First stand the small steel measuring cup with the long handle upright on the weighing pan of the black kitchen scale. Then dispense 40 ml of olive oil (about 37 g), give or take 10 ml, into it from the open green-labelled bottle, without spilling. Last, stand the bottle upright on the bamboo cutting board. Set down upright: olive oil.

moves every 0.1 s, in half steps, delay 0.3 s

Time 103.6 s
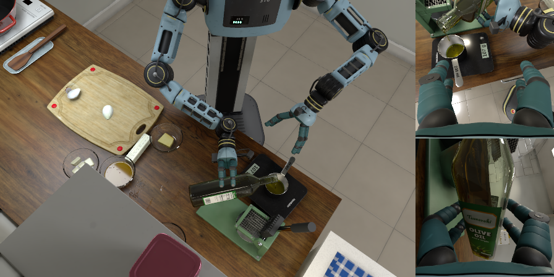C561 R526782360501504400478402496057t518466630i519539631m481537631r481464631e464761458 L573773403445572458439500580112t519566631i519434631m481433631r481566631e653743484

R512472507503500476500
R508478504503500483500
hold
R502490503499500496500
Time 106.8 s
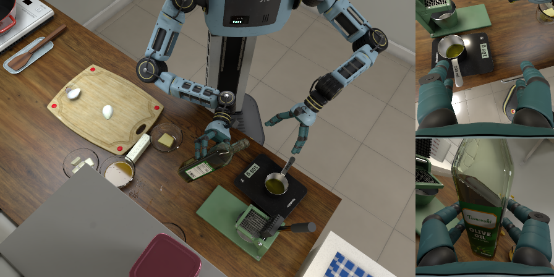C561 R508763377471501404423441522057t518466630i519539631m481537631r481464631e457766467 L573773403445572458439500580112t519566631i519434631m481433631r481566631e653743484

R402464562483544475500e490518536
R404464561483544475500e504534548
R402466562483542475500e519548560
R400470563486542476500e529554567
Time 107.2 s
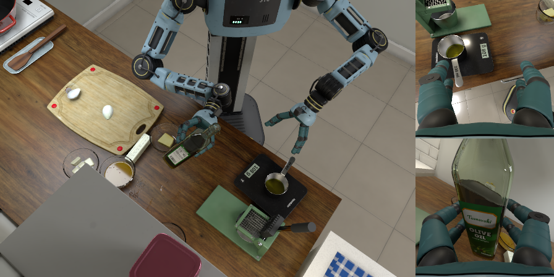C561 R490758387448500414423457546057t518466630i519539631m481537631r481464631e452767473 L573773403445572458439500580112t519566631i519434631m481433631r481566631e653743484

R399474564486542476500e538556573
R394480565487540477500e545552576
R389488568486538480500e545546580
R387498572488536482500e526532577
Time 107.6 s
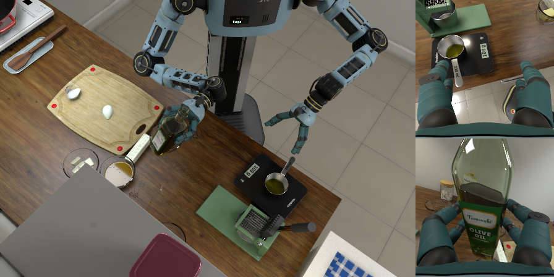C561 R474753397431503427430472566057t518466630i519539631m481537631r481464631e455775483 L573773403445572458439500580112t519566631i519434631m481433631r481566631e653743484

R384504575488536482500e510520571
R384508575488534482500e511516570
R385512573488532482500e509512566
R394520568491530484500
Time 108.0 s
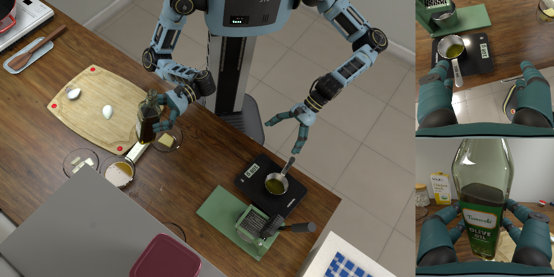C561 R457752407419508442442485580057t518466630i519539631m481537631r481464631e460781496 L573773403445572458440500580112t519566631i519434631m481433631r481566631e653743484

R406528562491526487500
R427538550493520490500
R446548537494516492500
R468552524
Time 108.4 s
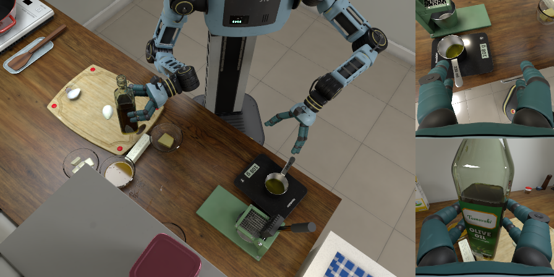C561 R441754417412513454453495588057t518466630i519539631m481537631r481464631e460782504 L573773403445572458439500580112t519566631i519434631m481433631r481566631e653743484

R483550514e501498526
R494540509e500498517
R501528504e498498508
hold
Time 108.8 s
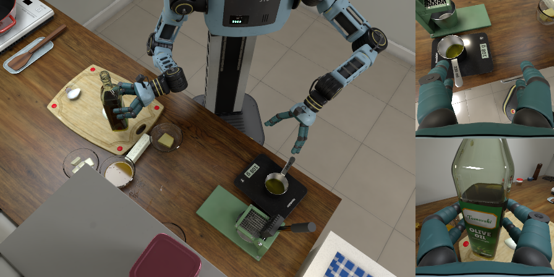C561 R430763424409517463462500593057t518466630i519539631m481537631r481464631e461782513 L573773403445572458439500580112t519566631i519434631m481433631r481566631e653743484

R502504503
hold
hold
R502496503
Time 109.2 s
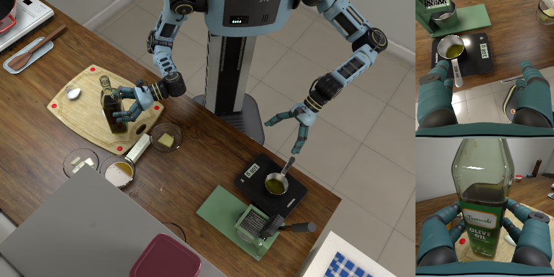C561 R429768424409517463463500593057t518466630i519539631m481537631r481464631e461782515 L573773403445572458439500580112t519566631i519434631m481433631r481566631e653743484

hold
hold
hold
hold
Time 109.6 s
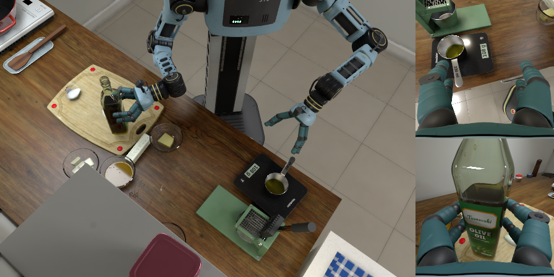C561 R429768424409517463463500593057t518466630i519539631m481537631r481464631e460782515 L573773403445572458439500580112t519566631i519434631m481433631r481566631e653743484

R504496502
hold
hold
R502496503500500500500
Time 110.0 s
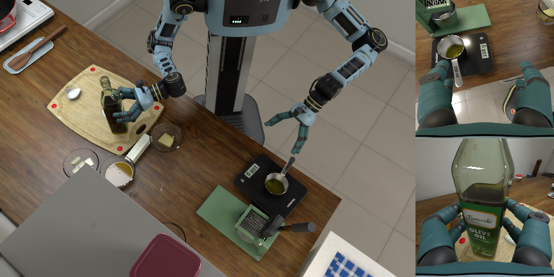C561 R429768424409517463463500593057t518466630i519539631m481537631r481464631e461782515 L573773403445572458439500580112t519566631i519434631m481433631r481566631e653743484

hold
hold
R502498503
R502502503
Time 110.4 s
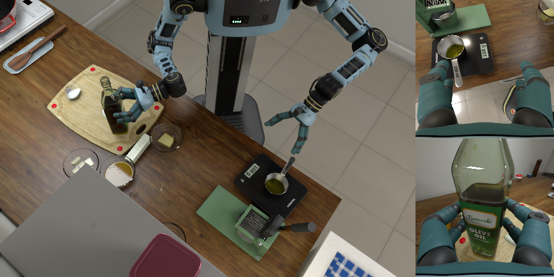C561 R429768424409517463463500593057t518466630i519539631m481537631r481464631e461782515 L573773403445572458439500580112t519566631i519434631m481433631r481566631e653743484

R502510503
R502514503
R502514503
R502512503t500526493i500458487m500459486r500539487
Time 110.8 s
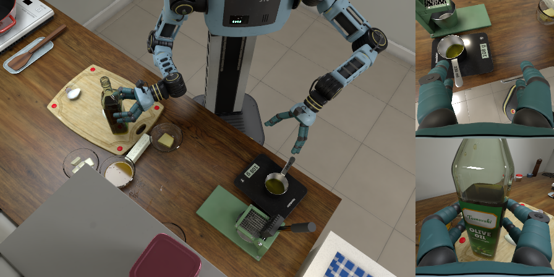C561 R429769424409517463463500593057t518466630i519539631m481537631r481464631e461782515 L573773403445572458439500580112t519566631i519434631m481433631r481566631e653743484

R502508503500500500500t500509499i500485498m500485498r500514498
Rt500499500i500501500m500501500r500499500
Rt500497500i500503500m500503500r500497500
Rt500495500i500504500m500504500r500495500
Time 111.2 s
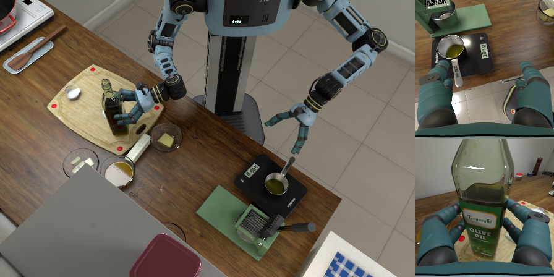C561 R429772424409517463463500593058t518465630i519539631m481537631r481464631e461782516 L573773403445572458439500580112t519566631i519434631m481433631r481566631e653743484

Rt500487500i500511500m500511500r500489500 L499498503
Rt500487501i500509500m500509500r500489500
Rt500492501i500504500m500506500r500493500
Rt500499500r500498500
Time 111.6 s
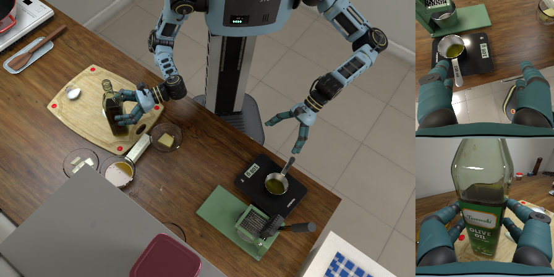C561 R430772424409517463463500593064t518462630i519542631m481541631r481460631e461782516 L573773403445572458439500580112t519566631i519434631m481433631r481566631e653743484

Ri500498500
Rt500494500i500506500m500507500r500493500
R504496502t500488500i500511500m500512500r500488500
R509494506r500489500
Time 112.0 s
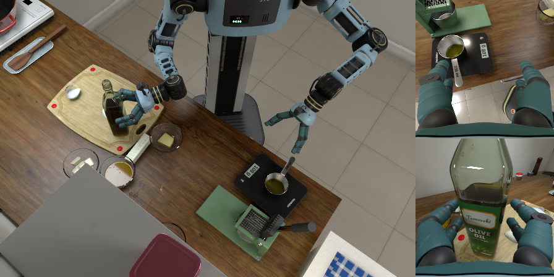C561 R430772424409517463463500593083t518451631i519549631m481548631r481451631e461782516 L573772403445572458439500580112t519566631i519434631m481433631r481566631e653743484

R518492509
R529488514
R542484519e512504499
R552478523
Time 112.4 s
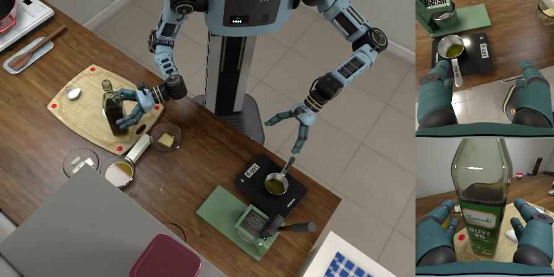C561 R430771424409517463463500593101t518441631i519558631m481559631r481441631e462782516 L573772403445572458439500580112t519566631i519434631m481433631r481566631e653743484

R560474527e540512502
R565470528e553514503
R562470528
R559470525
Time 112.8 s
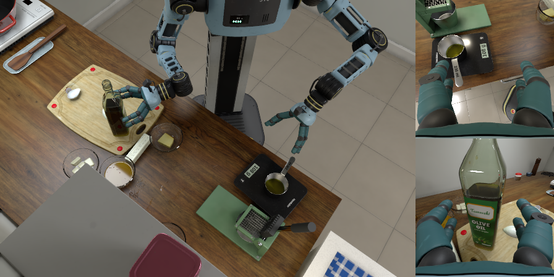C561 R437769427409517463463500593104t518440631i519560631m481560631r481440631e465783516 L573772403445572458439500580112t519566631i519434631m481433631r481566631e653743484

R545478520e534508496
R530484516e532506500
R516490509
hold
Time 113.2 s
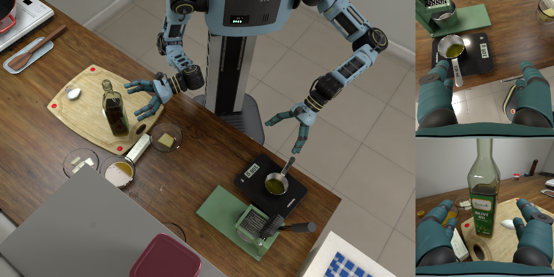C561 R446765431409517463463500593104t518440631i519560631m481560631r481440631e471785517 L573772403445572458439500580112t519566631i519434631m481433631r481566631e653743484

hold
hold
R499500503
hold
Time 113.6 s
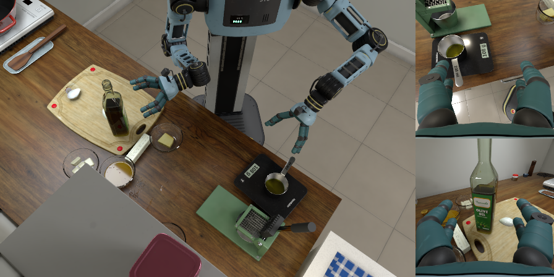C561 R450763432409517463463500593104t518440631i519560631m481560631r481440631e475785517 L573772403445572458439500580112t519566631i519434631m481433631r481566631e653743484

hold
hold
R498500501
hold
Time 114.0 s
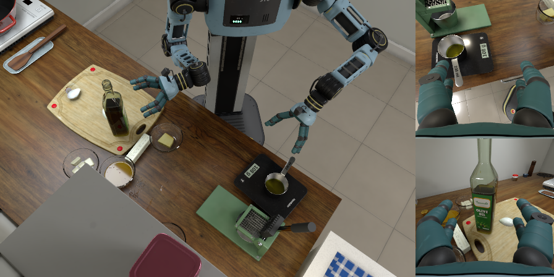C561 R450763432409517463463500593104t518440631i519560631m481560631r481440631e475785517 L573772403445572458439500580112t519566631i519434631m481433631r481566631e653743484

hold
R498500501
hold
hold
